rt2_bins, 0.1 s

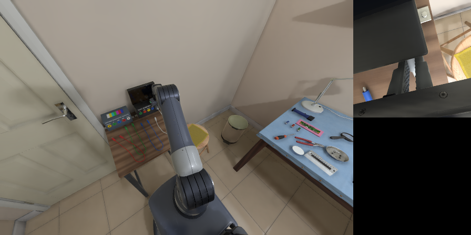R 729 -159 60, 26 1 -97, 0 -100 -1, 12. Base. Camera 7 110 743, 57 -37 -73, -54 -84 0

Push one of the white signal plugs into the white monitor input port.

0 128 128 128 128 128 128 255 128 128 128
